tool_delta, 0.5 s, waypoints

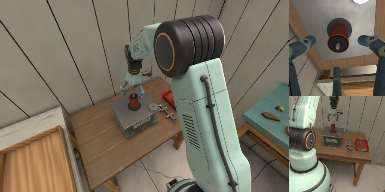R -63 529 536, -8 100 4, -20 3 -98, 90, tips 0 -53 146, 46 26 147, -46 27 146. Base. Camera 821, 0 73 69, 100 0 0

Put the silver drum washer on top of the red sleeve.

R572495480499504511501t500499500i500500500m499500500
